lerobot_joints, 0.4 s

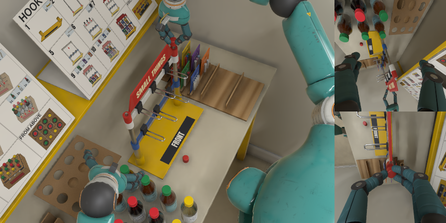R joints 106 71 -74 77 104 -102 32, 522 -316 355, 6 1 -100, 100 0 6, 8, tips 0 -13 145, 12 11 146, -12 14 146. L joints 88 72 -60 116 -84 57 67, 481 95 303, 36 -54 -76, 93 12 35, 126, tips 0 75 145, 12 -74 147, -12 -74 147. Torso joints 482. Base. Camera 118 352 1208, 30 -44 -85, -88 -48 -6
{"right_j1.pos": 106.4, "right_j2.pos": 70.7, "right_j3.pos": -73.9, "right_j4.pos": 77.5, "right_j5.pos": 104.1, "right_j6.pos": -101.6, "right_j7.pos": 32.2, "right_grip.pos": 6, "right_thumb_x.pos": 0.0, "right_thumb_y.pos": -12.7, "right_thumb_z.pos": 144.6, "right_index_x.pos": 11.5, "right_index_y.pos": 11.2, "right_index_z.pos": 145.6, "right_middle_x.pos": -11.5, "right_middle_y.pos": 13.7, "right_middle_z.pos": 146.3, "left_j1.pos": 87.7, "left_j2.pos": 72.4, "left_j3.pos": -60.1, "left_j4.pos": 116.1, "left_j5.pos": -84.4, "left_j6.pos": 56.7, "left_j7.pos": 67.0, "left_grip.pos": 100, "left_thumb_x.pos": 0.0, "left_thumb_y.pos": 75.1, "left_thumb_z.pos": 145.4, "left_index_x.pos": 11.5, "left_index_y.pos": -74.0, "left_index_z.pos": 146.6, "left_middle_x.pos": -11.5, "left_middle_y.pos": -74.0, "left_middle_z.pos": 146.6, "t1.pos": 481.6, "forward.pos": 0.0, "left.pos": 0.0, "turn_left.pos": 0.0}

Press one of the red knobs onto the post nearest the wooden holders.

{"right_j1.pos": 106.5, "right_j2.pos": 71.6, "right_j3.pos": -76.1, "right_j4.pos": 79.1, "right_j5.pos": 105.0, "right_j6.pos": -99.1, "right_j7.pos": 32.5, "right_grip.pos": 0, "right_thumb_x.pos": 0.0, "right_thumb_y.pos": 9.7, "right_thumb_z.pos": 132.8, "right_index_x.pos": 11.5, "right_index_y.pos": -5.9, "right_index_z.pos": 137.3, "right_middle_x.pos": -11.5, "right_middle_y.pos": -4.9, "right_middle_z.pos": 138.1, "left_j1.pos": 87.9, "left_j2.pos": 72.5, "left_j3.pos": -60.0, "left_j4.pos": 116.3, "left_j5.pos": -84.3, "left_j6.pos": 56.8, "left_j7.pos": 67.1, "left_grip.pos": 100, "left_thumb_x.pos": 0.0, "left_thumb_y.pos": 75.1, "left_thumb_z.pos": 145.4, "left_index_x.pos": 11.5, "left_index_y.pos": -74.0, "left_index_z.pos": 146.6, "left_middle_x.pos": -11.5, "left_middle_y.pos": -74.0, "left_middle_z.pos": 146.6, "t1.pos": 480.8, "forward.pos": -0.2, "left.pos": 0.0, "turn_left.pos": 0.0}
